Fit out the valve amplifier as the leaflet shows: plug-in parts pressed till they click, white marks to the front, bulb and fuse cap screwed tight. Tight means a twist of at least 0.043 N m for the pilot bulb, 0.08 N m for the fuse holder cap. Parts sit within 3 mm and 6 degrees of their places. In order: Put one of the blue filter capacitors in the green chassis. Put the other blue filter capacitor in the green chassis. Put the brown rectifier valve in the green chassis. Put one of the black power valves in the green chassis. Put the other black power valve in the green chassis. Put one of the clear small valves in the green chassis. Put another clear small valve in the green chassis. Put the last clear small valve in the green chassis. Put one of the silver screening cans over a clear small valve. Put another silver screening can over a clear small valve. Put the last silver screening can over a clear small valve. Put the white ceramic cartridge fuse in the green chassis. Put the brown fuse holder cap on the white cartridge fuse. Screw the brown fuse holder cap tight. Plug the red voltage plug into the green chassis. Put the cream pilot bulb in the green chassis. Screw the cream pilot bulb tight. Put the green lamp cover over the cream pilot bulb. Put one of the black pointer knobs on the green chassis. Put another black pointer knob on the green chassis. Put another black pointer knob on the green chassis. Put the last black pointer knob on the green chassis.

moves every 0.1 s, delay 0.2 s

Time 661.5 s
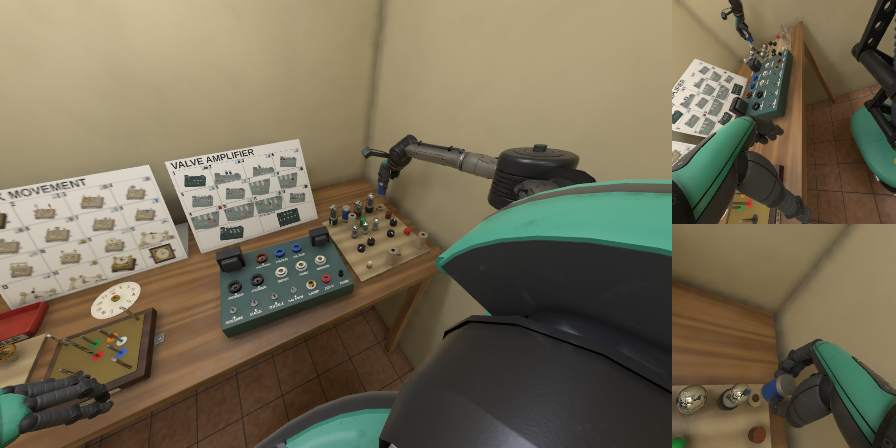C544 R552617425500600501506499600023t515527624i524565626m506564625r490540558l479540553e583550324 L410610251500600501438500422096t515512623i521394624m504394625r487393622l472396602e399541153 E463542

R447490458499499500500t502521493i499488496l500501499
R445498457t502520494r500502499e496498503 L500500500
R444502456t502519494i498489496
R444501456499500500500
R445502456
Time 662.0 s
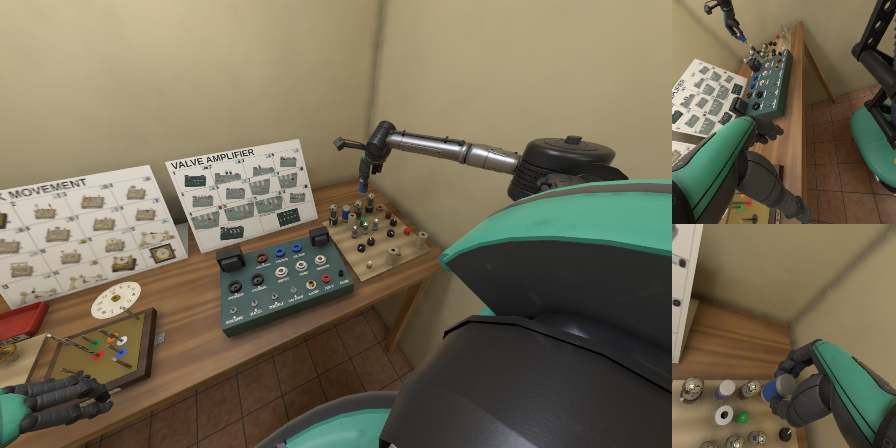C544 R529606407500600501505499600022t515527624i524564626m506564625r490542556l478542551e588546322 L410610251500600501438500422096t515512623i521394624m504394625r487393622l472396602e399541153 E463542

R445501457t502520494
R445501456t503522493i498488496
R445501456e467507513
R445501457e462506513
R446501458
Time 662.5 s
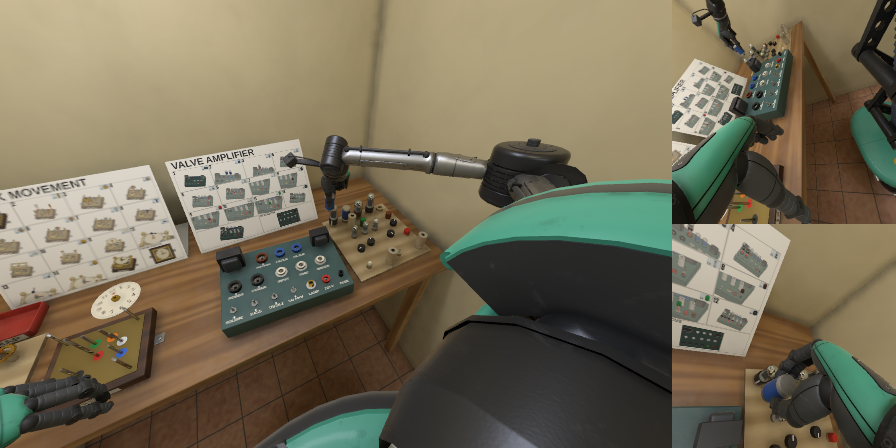C544 R500607384500600501506499600022t515527624i523564625m506564625r490543556l478542551e578550327 L411610251500600501438500422096t515512623i521394624m504394625r487393622l472396602e399541153 E463542

R449504459
R455510463
R463517470
R474523479e474511499
R486525489t502520494i499489497e484509498
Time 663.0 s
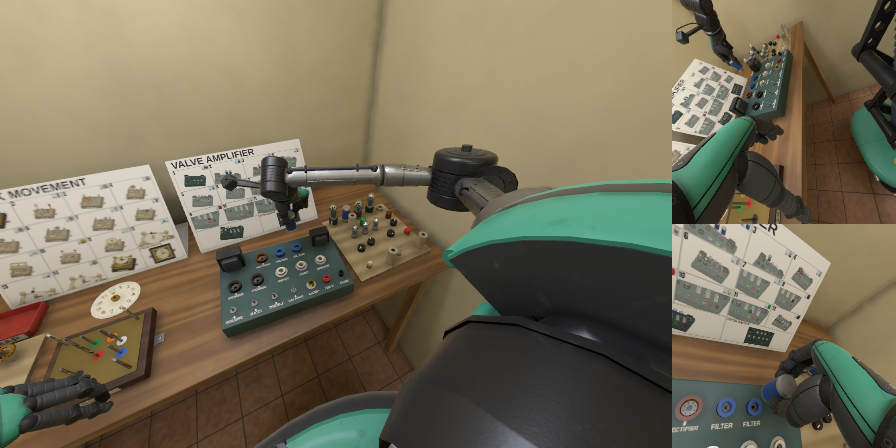C544 R473609363500600501506499600022t515527624i523565625m505564625r490543556l478542551e557555331 L411609251500600501438500422096t515512623i521394624m504394625r487393622l472396602e399541153 E463542

R495519496t501517495i499490497m501493497e493507498
R499510498t501515496i499491498m501494498e498504499
hold
R500499500
Rt501514496i498492497
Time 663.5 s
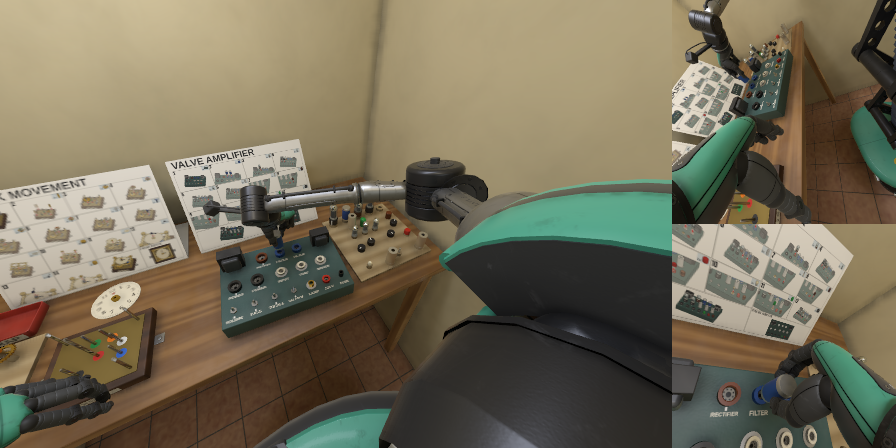C544 R465619357500600501505499600022t515527624i524565625m507564625r490543556l478542551e549560331 L411610251500600501438500422096t515512623i521394624m504394625r487393622l472396602e399541153 E463542

R500502500t501513497m499494498
R500507500
R500510500501500501500t502515496i499492498
R500509500t502516496i499492498
R500509500
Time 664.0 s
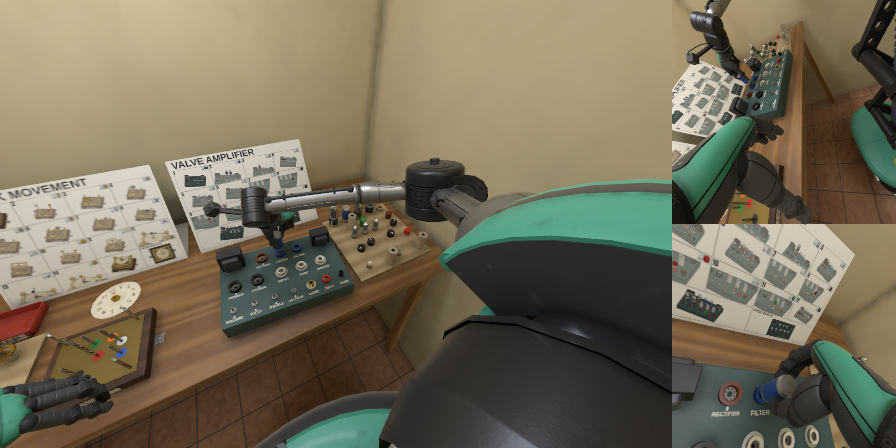C544 R465620357500600501505499600023t514527624i523564625m506564625r490543556l478542551e549560330 L411610251500600501438500422096t515512623i521394624m504394625r487393622l472396602e399541153 E463542

R500511500t502516495i499491497m500493497
R500512500t502517495
R501513500t502519494i498489497m500492497
R501513500t503526491i498487496m500490496
R502512500t504531488i498484495m500487495
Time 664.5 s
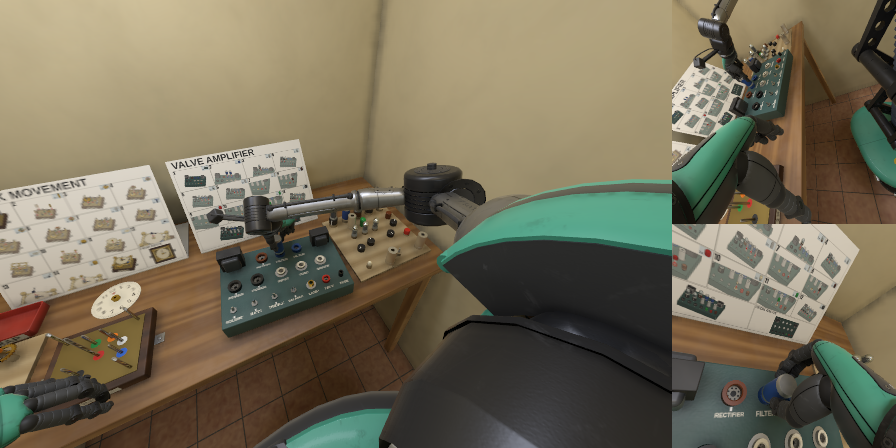C543 R465624358498600502505498600022t515527624i524564625m506564624r490543556l478542551e548562330 L410610251500600501438500422096t515512623i521394624m504394625r487393622l472396602e399541153 E463542

Rt504531488
hold
Rt504529489
R500505500499500499500t504526491i497486496m499488496
R500500500t503524492i497487496m499489496
R500498500t503522493i497488496m500490496
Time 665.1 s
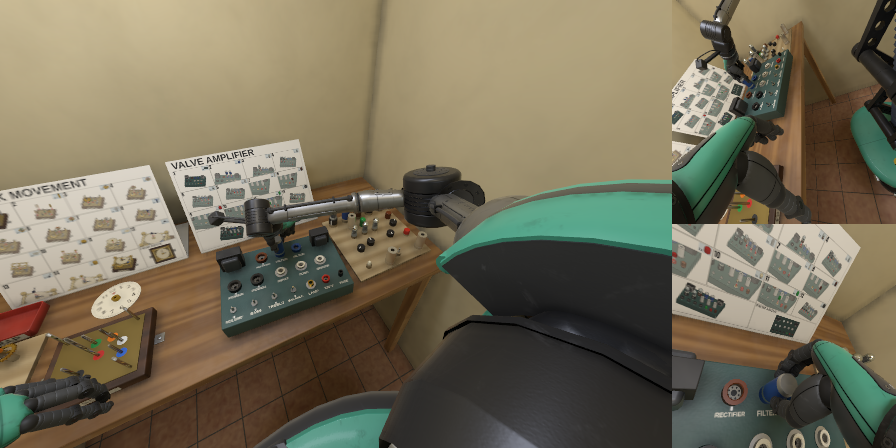C543 R465626358498600502505498600021t515528624i524564625m506564624r490543556l478542551e548563330 L410610251500600501438500422096t515512623i521394624m504394625r487393622l472396602e399541153 E463542

Rt503520494i498488496m500491497
Rt503512497i499492498m500495498
Ri499493498
Rt502512497
Rt501506499i499496499m500497499
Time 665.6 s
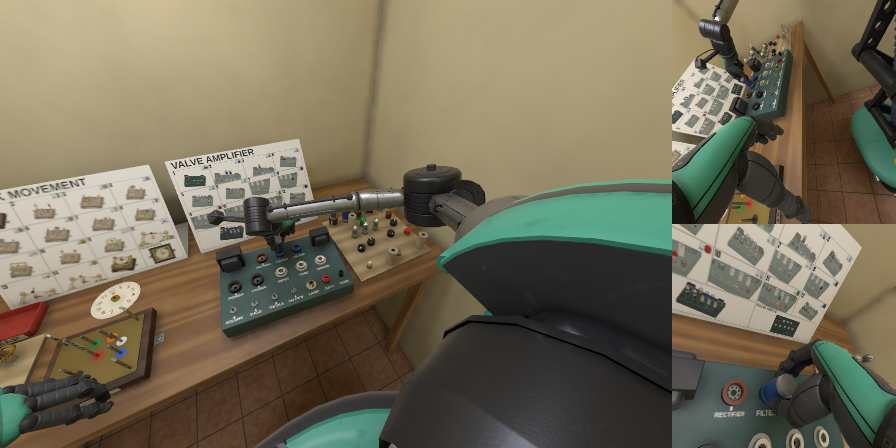C544 R465625357499600501505499600022t515527624i524564625m506564625r490543556l478542551e549562330 L411610251500600501438500422096t515512623i521394624m504394625r487393622l472396602e399541153 E463542

R500500500t499500500i500499500m500499500
Rt500499500i500501500m500501500
Rt500499500i500502500m500502500
Rt500499500i500502500m500502500
Rt500498500i500503500m500503500
Rt500496500i500505500m500505500r500499504l501498502
Rl500499503
Rt501498500m500503500r500497504l500498506
R501494500t501498500i500503500m500503500r500499505l500499504
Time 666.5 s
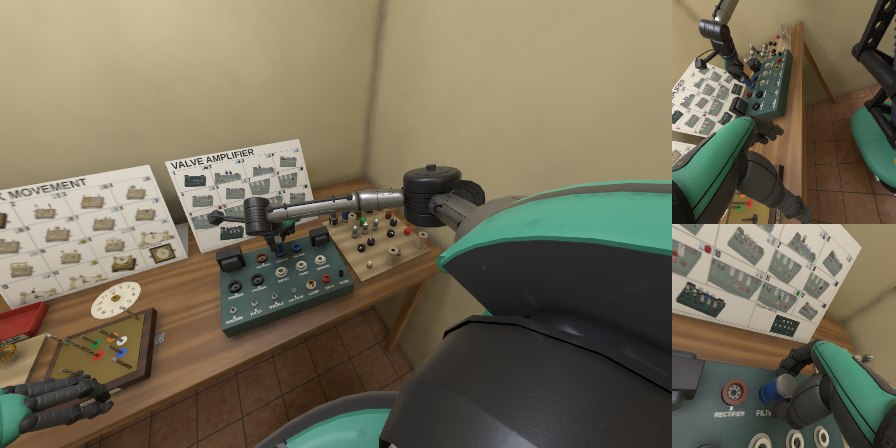C544 R465625357499600501505499600031t514523624i524570626m506569625r490542557l478541551e549563330 L411610251500600501438500422096t515512623i521394624m504394625r487393622l472396602e399541153 E463542

R501485500500499500500i500502500r500499505l500500502
R502474502500496500500r500500504l501500502e508486504
R505466505500490500500
R515465515500484500500l500500502
R526471526499479500500r500500501
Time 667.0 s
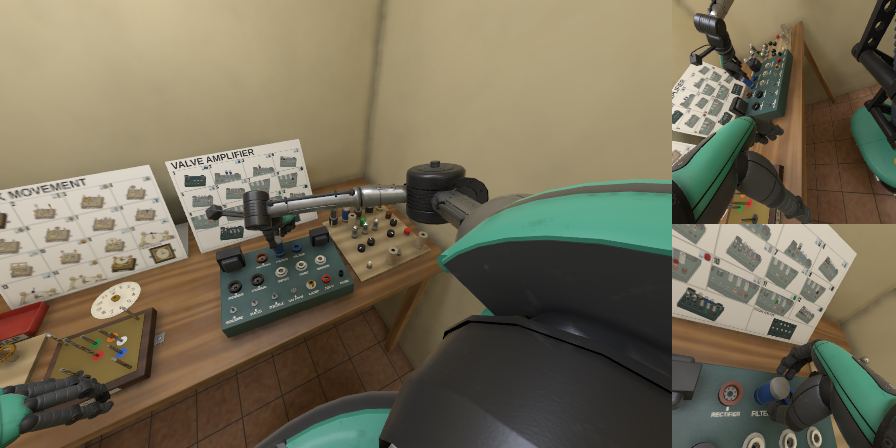C544 R465620358499600501503499600039t515520624i524574626m506574625r490540565l478540557e550560330 L411610251500600501438500422096t515512623i521394624m504394625r487393622l472396602e399541153 E463542

R536482535499476500500l500500501
R542494541500473500500
R545504544500472500500
R546508545500472500500
R544509544500473500500
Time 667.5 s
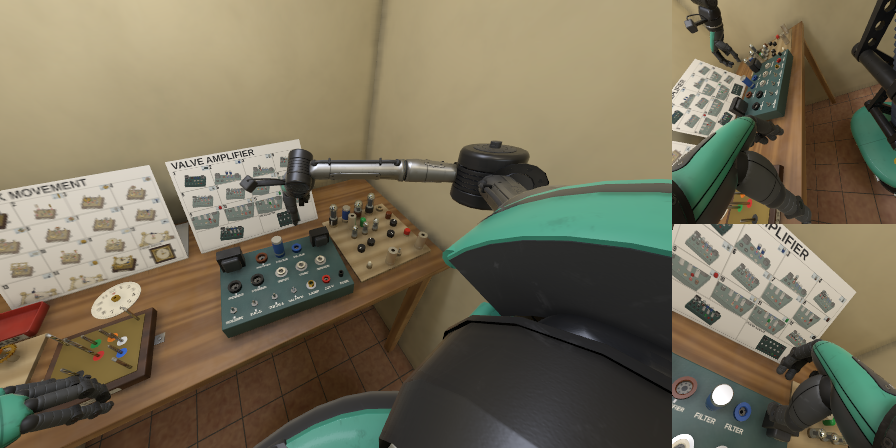C544 R479608371500600500466500594039t515520624i524574626m506574625r490540566l478540559e571551329 L411610251500600501438500422096t515512623i521394624m504394625r487393622l472396602e399541153 E463542

R543509543500474500500e516493493
R542509541500475500500
R541510541501475500500 L500500500
R537514537501476501500
R531520532501479501500
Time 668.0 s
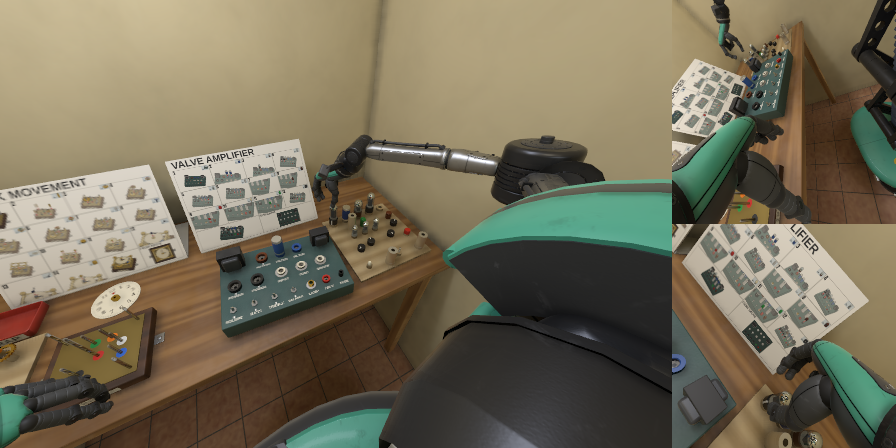C544 R502612394501600499426502567039t515520624i524574626m506574625r490540566l479539559e583548324 L411609251500600501438500422096t515512623i521394624m504394625r487393622l472396602e399541153 E463542

R523525524501484500500
R514527514501491500500
R507524506501496500500
R503514502
hold
